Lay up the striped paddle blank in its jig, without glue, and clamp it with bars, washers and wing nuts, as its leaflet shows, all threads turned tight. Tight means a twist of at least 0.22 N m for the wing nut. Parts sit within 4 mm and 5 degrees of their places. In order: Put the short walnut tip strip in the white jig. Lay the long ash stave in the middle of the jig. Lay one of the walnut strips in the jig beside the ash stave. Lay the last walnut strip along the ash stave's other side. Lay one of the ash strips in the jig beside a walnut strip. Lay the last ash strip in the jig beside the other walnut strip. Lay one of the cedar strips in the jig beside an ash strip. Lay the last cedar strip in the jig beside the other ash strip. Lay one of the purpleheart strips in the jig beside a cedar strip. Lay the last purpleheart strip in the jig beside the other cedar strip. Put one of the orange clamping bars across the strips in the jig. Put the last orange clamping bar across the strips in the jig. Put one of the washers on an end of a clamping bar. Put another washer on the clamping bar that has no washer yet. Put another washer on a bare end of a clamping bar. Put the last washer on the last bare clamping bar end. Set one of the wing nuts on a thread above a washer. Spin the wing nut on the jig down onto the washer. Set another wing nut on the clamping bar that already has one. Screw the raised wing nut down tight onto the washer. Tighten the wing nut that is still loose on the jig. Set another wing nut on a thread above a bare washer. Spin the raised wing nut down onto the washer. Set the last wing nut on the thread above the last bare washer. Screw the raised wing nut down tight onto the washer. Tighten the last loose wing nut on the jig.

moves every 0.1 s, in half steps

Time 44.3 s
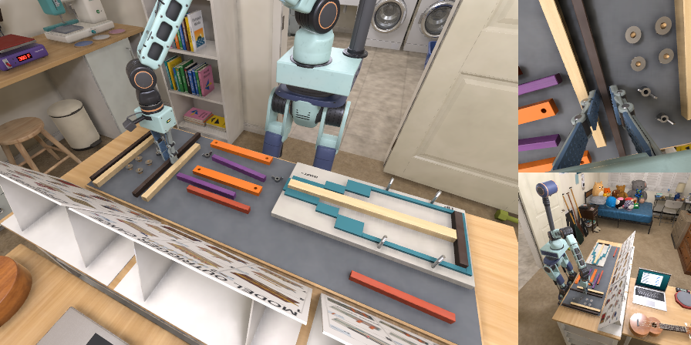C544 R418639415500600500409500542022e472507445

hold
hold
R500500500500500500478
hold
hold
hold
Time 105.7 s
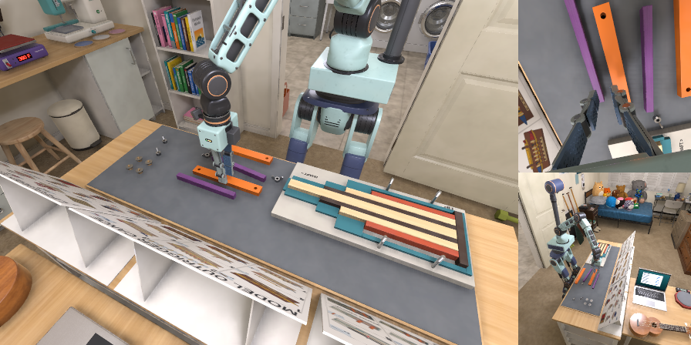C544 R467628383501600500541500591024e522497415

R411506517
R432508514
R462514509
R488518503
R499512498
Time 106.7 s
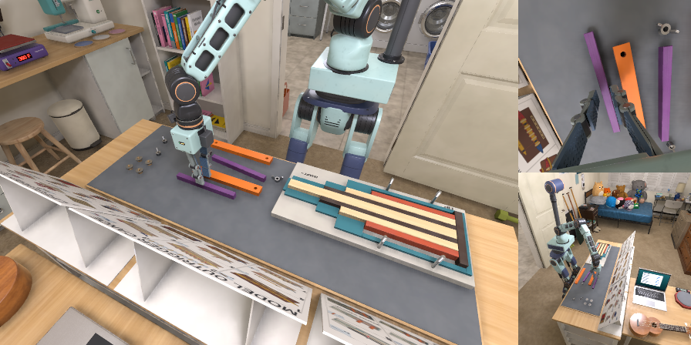C544 R452634386500600500542500591024e512506416

R500538500
R500524500
R502512499
hold
hold
R500500500
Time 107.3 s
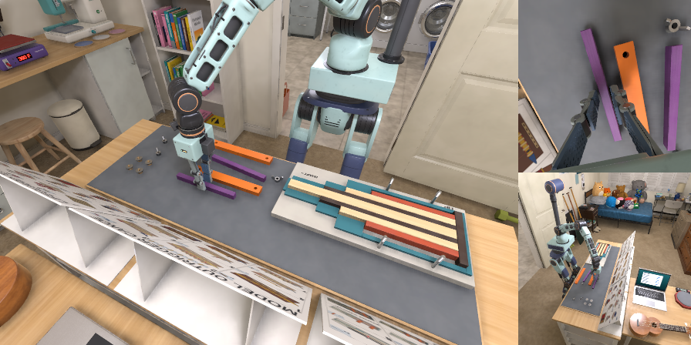C544 R452639386500600500542500591024e510510415

R500500500500500500476
hold
hold
hold
hold
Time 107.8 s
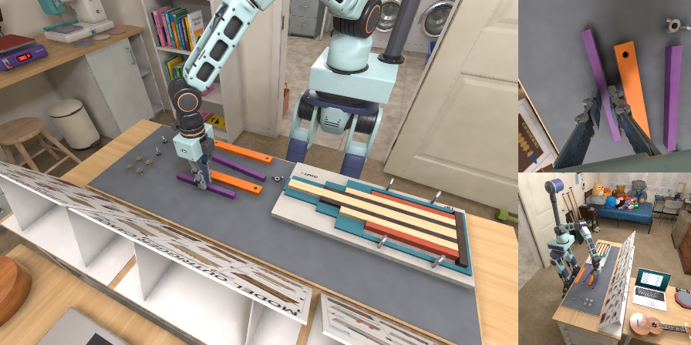C544 R452639386500600500542500591015e510510415

hold
R500496500
R502476499
R511452499
R534432497
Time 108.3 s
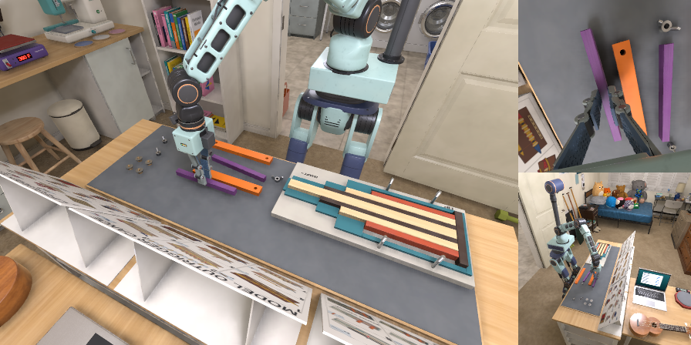C544 R454632386500600500542500591015e512506416

R559428495
R585446489
R602474488
R609492487
R610498486
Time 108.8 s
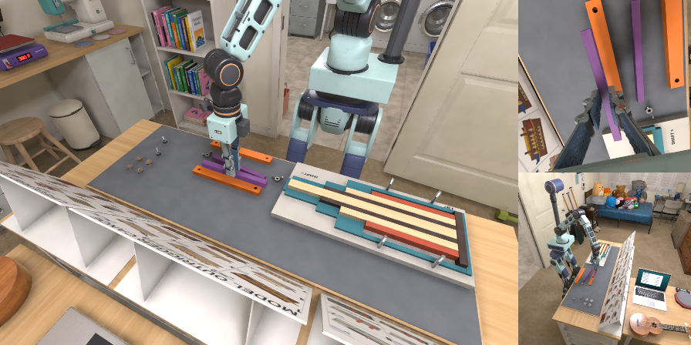C544 R479622383499600500542501591015e529490417

R609500483
R608500476
R607500468
R601500462
R600500454
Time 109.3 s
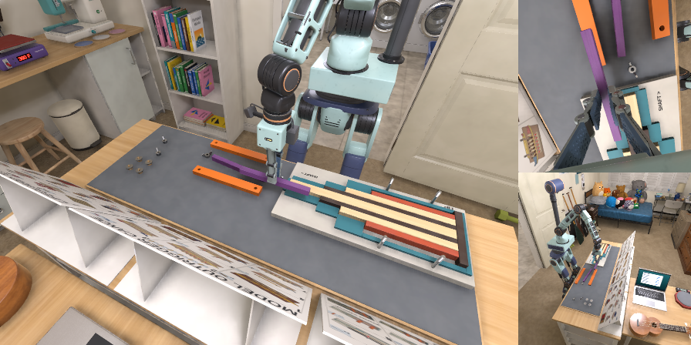C544 R507622375500600500542500591015e545484414

R595498449
R594498446
R596500445
R596500445
R596500447
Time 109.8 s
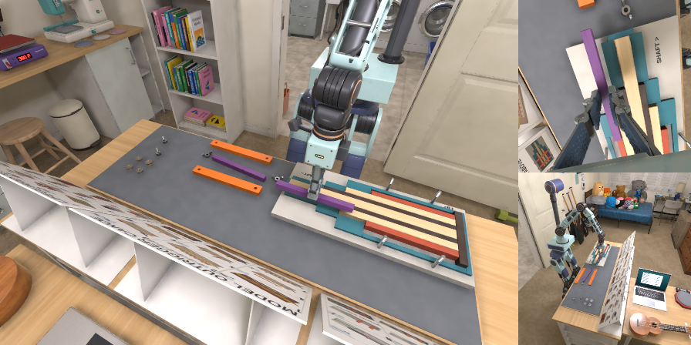C544 R533622360499600500542500591015e561485409

R596500447
R597500444
R596500445
R594500446
R594500446
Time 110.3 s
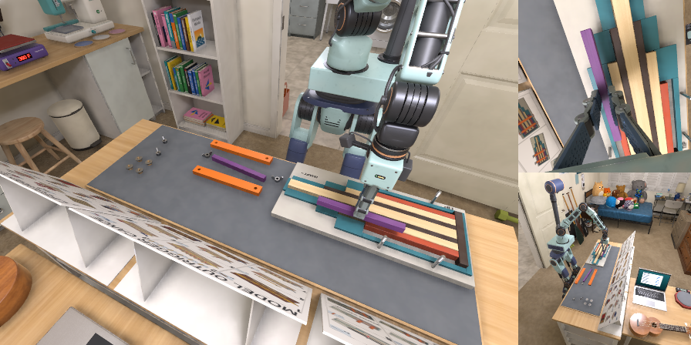C544 R559622345499600500542500591015e576489404

R595502447
R596506447
R593512448
R573524457
R552532469
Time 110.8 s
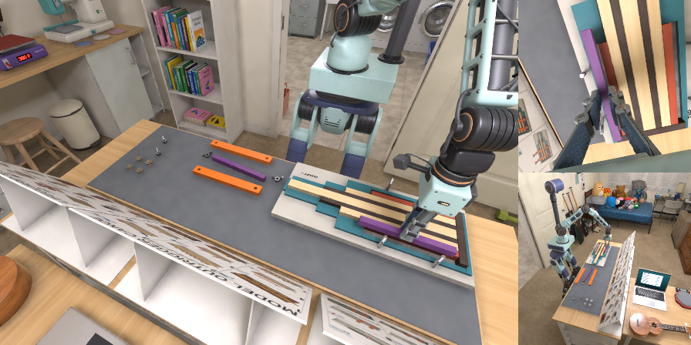C544 R582626332499600501542500591015e589499399

R526532486
R509524496
R500512500
hold
R500500500
hold
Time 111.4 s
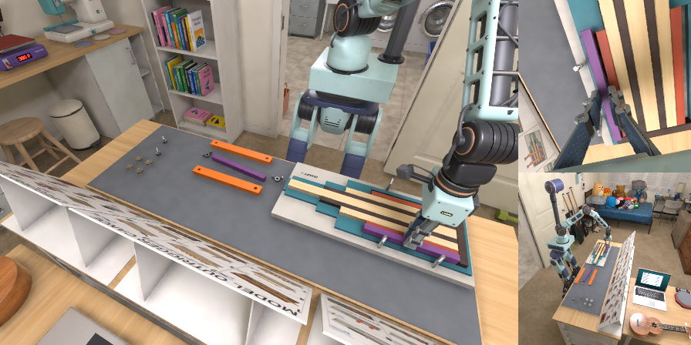C544 R584631331500600500542500591015e590503397

hold
R505500502
R511502504
R510502502
R503502501
R500506500502500499500
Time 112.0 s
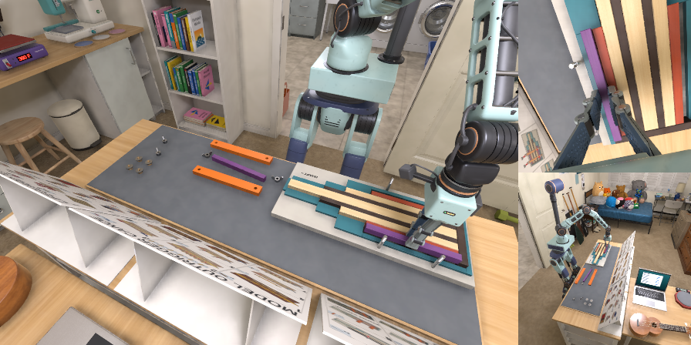C544 R585631331499600500542500591015e591503397

R501508502
R501506502
hold
hold
R500500500500500500510
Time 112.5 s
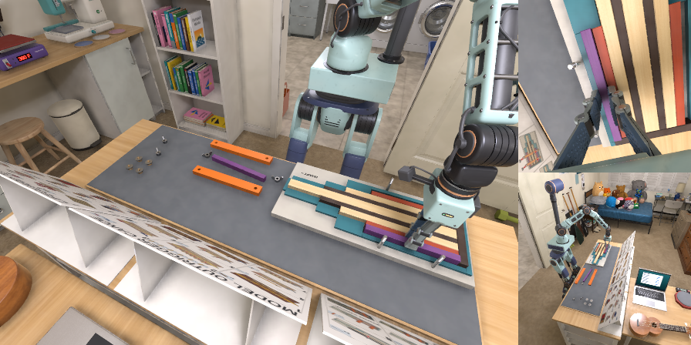C544 R585632331500600500542500591015e591504397

R500500500500500500509
hold
hold
R498500501
R485488509
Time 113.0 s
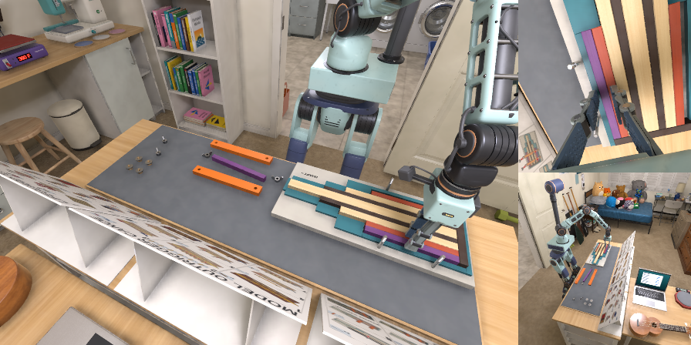C544 R585632331500600500541500591024e591504397

R468476521
R442476540500502500500
R420486555
R409494560500502500500
R408498563500504500500
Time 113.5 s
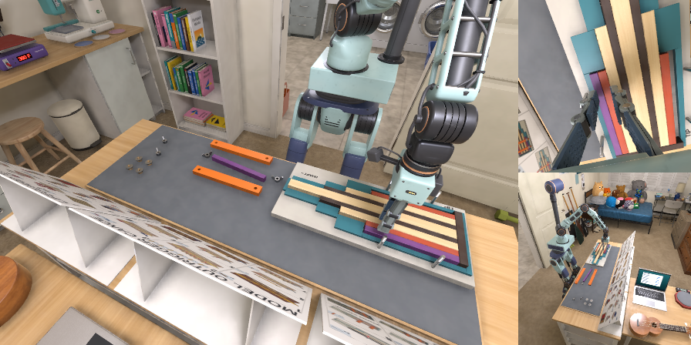C544 R569628343500600500543500591024e582494402

R408500563
R408500563
R408500563503502501500e440478517
R408500563503504501500
R410500562500504500500
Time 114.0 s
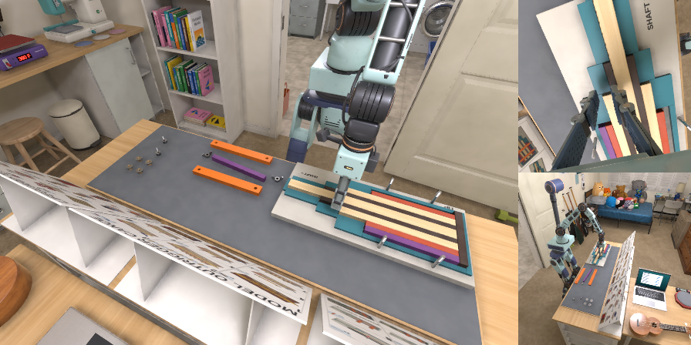C544 R544628360500600500545500589024e566487406

R408500563500504500500
R410500562
R408500563503502501500
R408500563501504502500
R409500560
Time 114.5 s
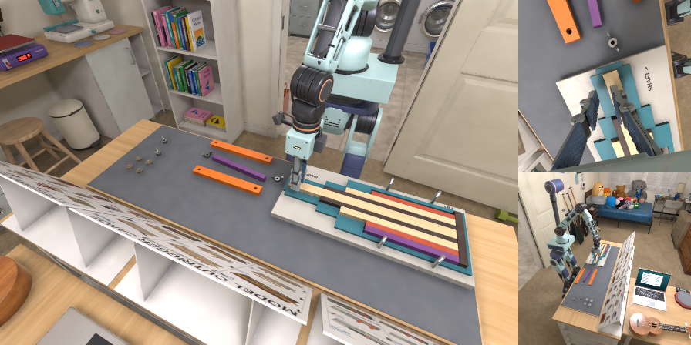C544 R519628376500600500548500588024e550484412

R408500563500504500500
R410500562
R408500563
R410500562501502502500
R409502564501504502500
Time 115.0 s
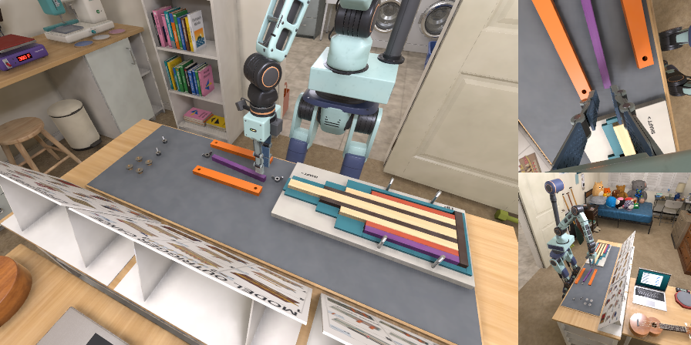C544 R495628393500600500550500587024e534484420

R411502561
R421504552
R438508542
R467514524
R488518508
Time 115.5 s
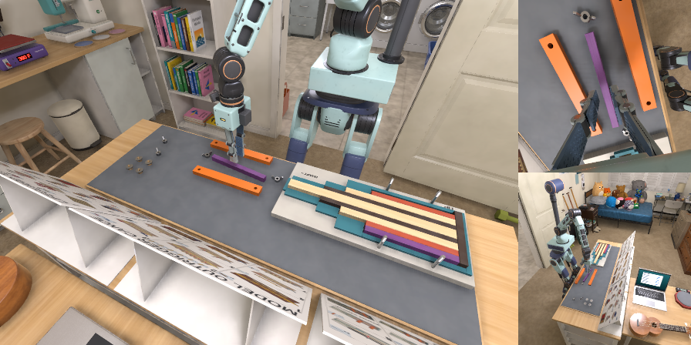C544 R477630406500600500551500586024e522487426

R500514500
hold
R502500499500502500500
hold
R500502500
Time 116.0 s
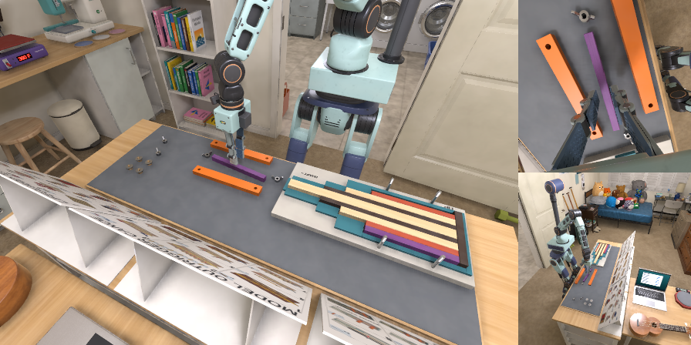C544 R477631406500600500551500586024e522488425

R500518500
R500536500
R500536500
R500524500
R500510500500500500500
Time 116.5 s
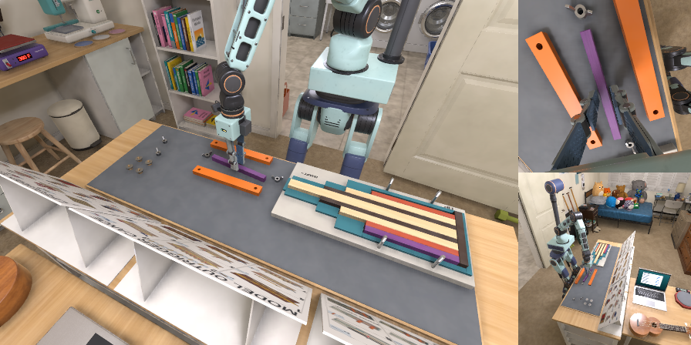C544 R477638406500600500551500586024e518493423

hold
hold
hold
R500500500500500500476
hold
hold
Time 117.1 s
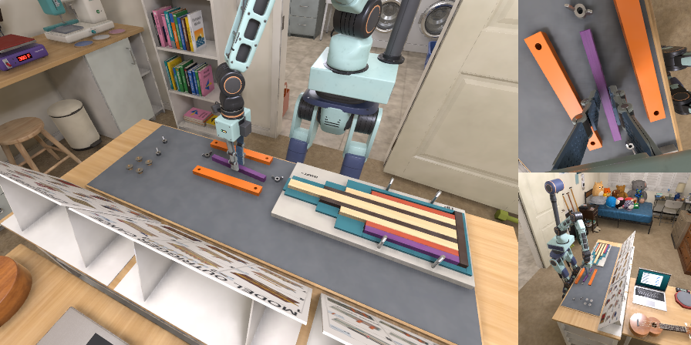C544 R477638406500600500551500586015e518493423

hold
hold
hold
R502488499
R505468497
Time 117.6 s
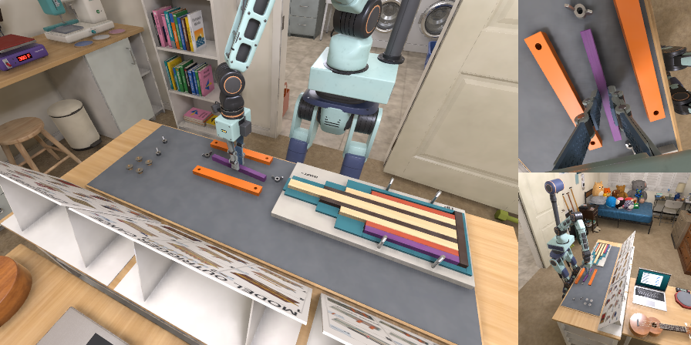C544 R477638406500600500551500586015e519492423

R523450492
R553442482
R579450475500498500500
R592472471502496499500
R598492468502496499500
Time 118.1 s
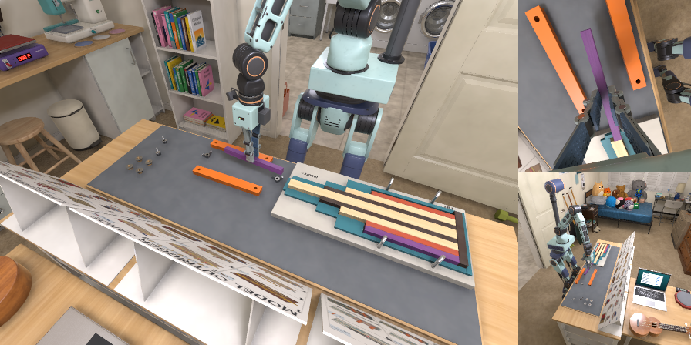C544 R492626401500600500550500586015e533482424

R599498467
R600500469499498498500
R600500469499498498500
R599500467500496500500
R601498466
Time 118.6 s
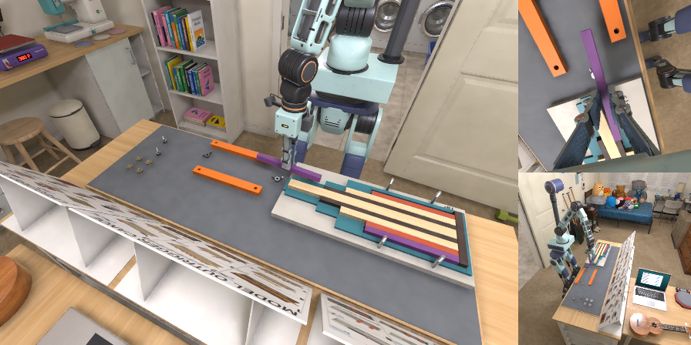C544 R519626392500600500548500588015e549478420

R599500467499498498500
R600500469499498498500
R601500466499496498500
R601500466
R599500467502498499500
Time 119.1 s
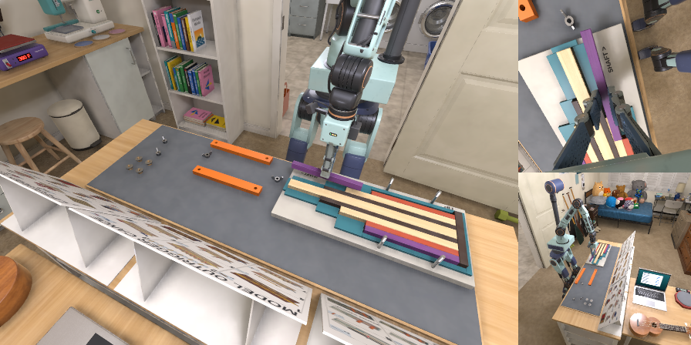C544 R546626383500600500546500589015e566477417

R602500468502498499500
R601500466499496498500e552504498
R599500467e548506500
R599498467499498498500e555508499
R602500468500496500500e557512500
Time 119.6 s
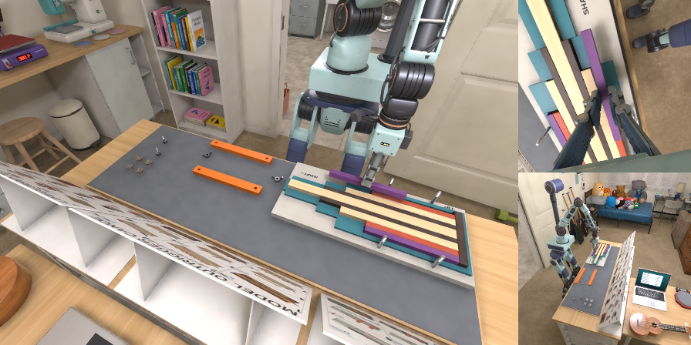C544 R573625374500600501544500590015e583479416

R600500469e555514499
R599500467499498498500e555516499
R590506470499498498500
R569514477
R542520487
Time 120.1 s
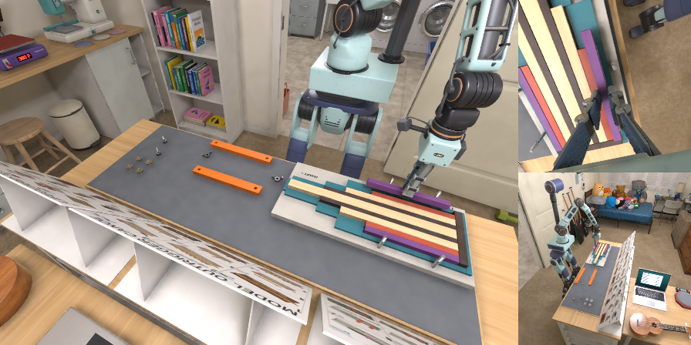C544 R598627366499600501542500591015e598485415

R519522493
R504516498
hold
hold
R500500500
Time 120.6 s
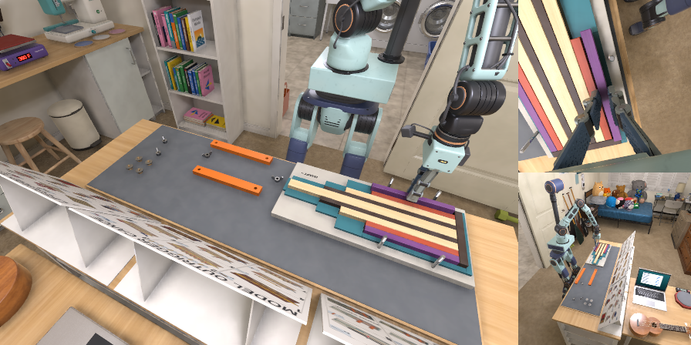C544 R600630365500600500542500591015e599487413

hold
R501500497
R503502492
R505504491
R502502495
R501502497
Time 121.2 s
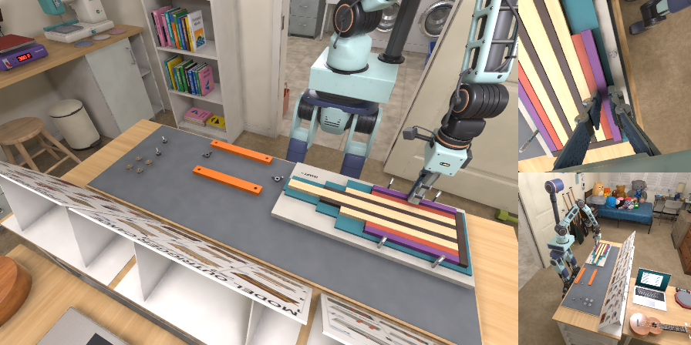C544 R601631364500600501542500591015e599488413

R500508500
R500510500
hold
hold
R500502500500500500523
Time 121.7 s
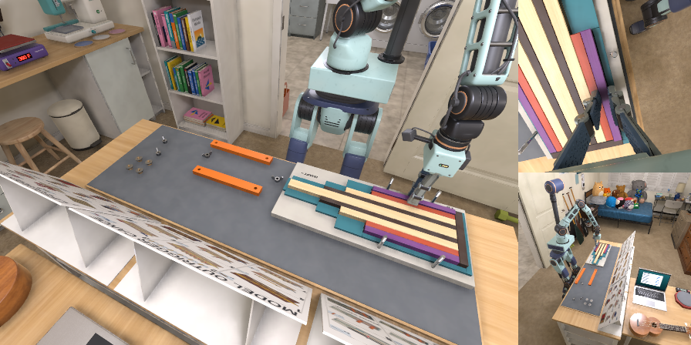C544 R601632364500600500542500591015e600489412

hold
hold
hold
R497498499
R489484510
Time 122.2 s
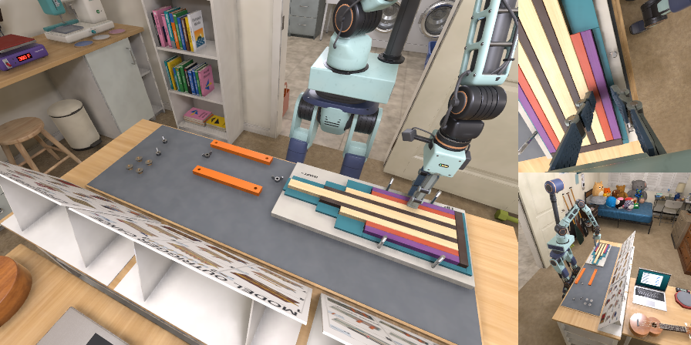C544 R601632364500600500542500591037e600489412

R477468522
R454468543
R433480564
R422490574
R420496575
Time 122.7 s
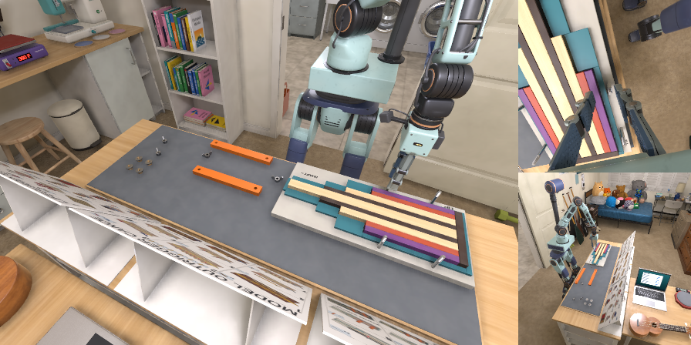C544 R587626377500600500542500591038e590479419

R419500573
R416500570
R413500564
R410500557
R404500549
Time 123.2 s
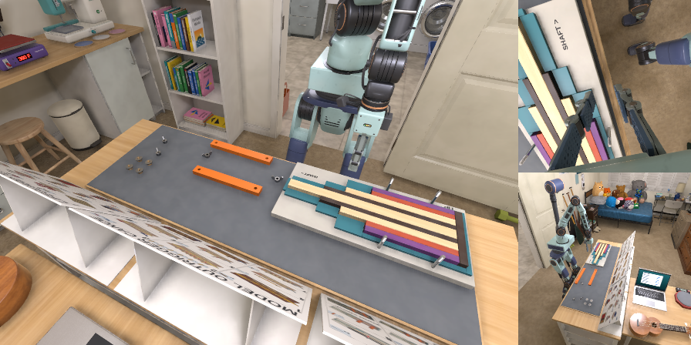C544 R564626395500600500542500591038e573473423

R398500543
R397502539
R396502537
R396500537
R396500537
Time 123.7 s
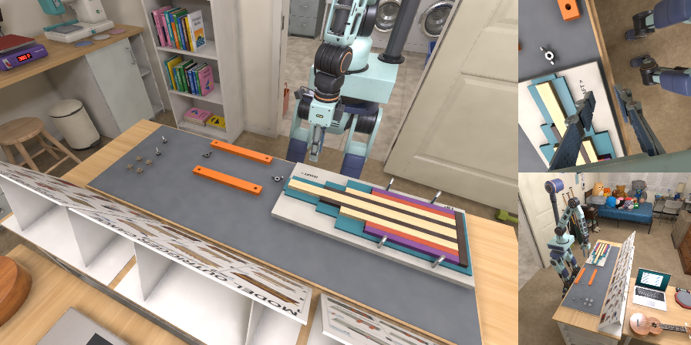C544 R536626406501600500542500591038e553472427

R396500537501502502500
R396500537
R396500537
R396500537
R396502537
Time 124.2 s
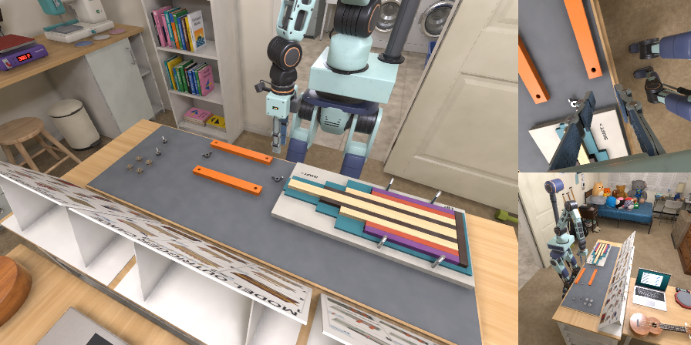C544 R508626416501600500542500591038e536475433

R396502537e442516527
R398504536
R401506535
R417514530
R436522523
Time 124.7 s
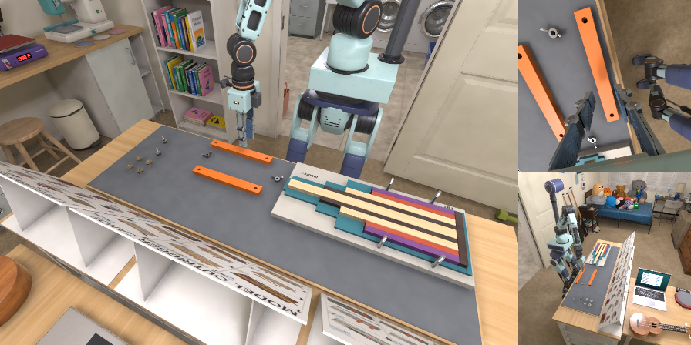C544 R482628425501600500542500591038e521480439

R466524513
R490522502
R502514499
hold
hold
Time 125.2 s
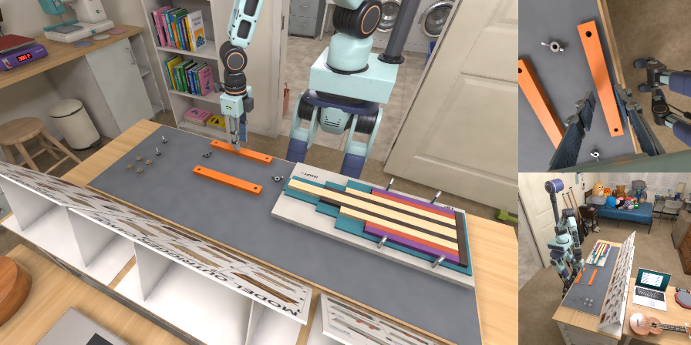C544 R478632427500600500542500591038e516484439

hold
R499514498
R499528498500502500500
R500534500
R500530500
